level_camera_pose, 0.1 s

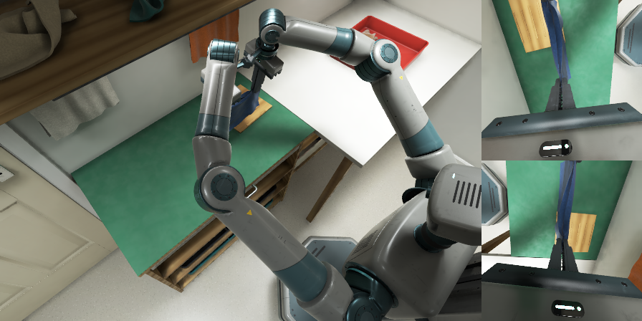R 56 691 734, -12 98 13, -67 -17 72, 4. L -73 692 612, -12 99 13, 67 17 -72, 3. Base. Camera 903, 0 85 52, 100 0 0
R514673433488598513433483572004 L482673403488599513567517428003 B500500500

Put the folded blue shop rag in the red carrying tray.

R514673434488598513433482572005 L482673403488598513567517428006 B473446503
